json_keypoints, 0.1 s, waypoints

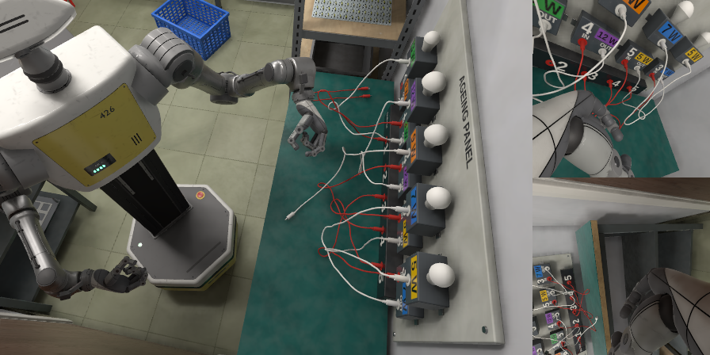R 265 -158 868, 14 94 31, 70 13 -70, 10, tips 17 32 122, 18 70 123, 7 47 80, -11 43 71. L 402 385 1062, 27 -90 -35, -82 -40 40, 11, tips 17 -31 122, 18 -70 124, 7 -47 80, -11 -44 71. Base. Camera 693 -6 1868, -34 29 -90, 69 72 -2
{"right": {"points": [248.1, -270.9, 830.0, 254.2, -160.2, 878.3, 275.5, -156.3, 857.1], "thumb": [16.6, 31.8, 122.2], "index": [18.0, 69.9, 123.2], "middle": [6.8, 46.9, 79.9], "ring": [-10.6, 43.4, 71.2]}, "left": {"points": [370.1, 493.2, 1104.1, 389.9, 379.3, 1068.4, 415.1, 391.6, 1056.3], "thumb": [16.5, -31.4, 122.4], "index": [17.8, -69.7, 124.0], "middle": [7.2, -46.7, 79.9], "ring": [-10.9, -43.7, 71.5]}, "base": [0.0, 0.0, 0.000]}

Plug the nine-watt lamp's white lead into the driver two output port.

{"right": {"points": [247.9, -270.9, 830.2, 254.4, -160.1, 878.3, 275.8, -156.3, 857.1], "thumb": [16.8, 32.0, 122.2], "index": [17.9, 69.6, 123.1], "middle": [7.2, 47.2, 79.8], "ring": [-10.6, 43.9, 71.2]}, "left": {"points": [368.4, 475.6, 1099.7, 372.8, 365.6, 1049.4, 401.0, 374.8, 1041.1], "thumb": [16.6, -31.2, 122.2], "index": [17.6, -69.4, 123.9], "middle": [7.1, -46.7, 79.4], "ring": [-10.9, -43.7, 71.6]}, "base": [-0.3, -0.3, -0.001]}
